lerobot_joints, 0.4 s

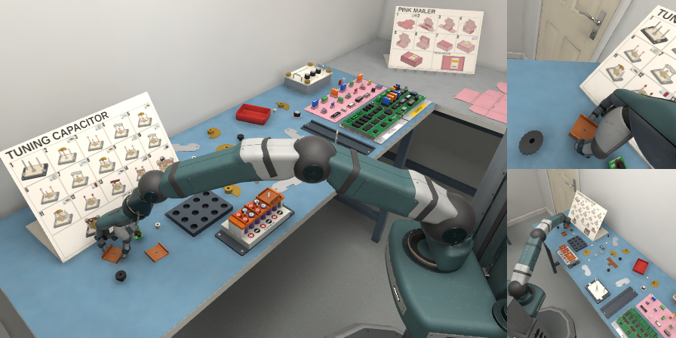R joints 0 61 52 28 18, 839 30 15, 5 19 -98, 97 -24 0, 26, tips 16 18 124, 15 72 125, 6 44 66. Torso joints 564. Base. Camera 454 678 797, 5 -80 -60, -100 -8 3
{"j1.pos": -0.3, "j2.pos": 60.7, "j3.pos": 52.3, "j4.pos": 28.4, "j5.pos": 18.0, "grip.pos": 27, "thumb_x.pos": 16.0, "thumb_y.pos": 17.7, "thumb_z.pos": 124.0, "index_x.pos": 15.0, "index_y.pos": 72.5, "index_z.pos": 125.2, "middle_x.pos": 6.3, "middle_y.pos": 44.4, "middle_z.pos": 66.1, "t1.pos": 563.8, "forward.pos": 0.0, "left.pos": 0.0, "turn_left.pos": 0.0}

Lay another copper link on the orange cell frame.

{"j1.pos": 0.2, "j2.pos": 57.5, "j3.pos": 60.1, "j4.pos": 20.7, "j5.pos": 32.1, "grip.pos": 11, "thumb_x.pos": 16.6, "thumb_y.pos": 23.8, "thumb_z.pos": 123.2, "index_x.pos": 15.7, "index_y.pos": 66.5, "index_z.pos": 124.2, "middle_x.pos": 6.3, "middle_y.pos": 44.4, "middle_z.pos": 66.0, "t1.pos": 563.8, "forward.pos": 0.3, "left.pos": 0.0, "turn_left.pos": 0.0}
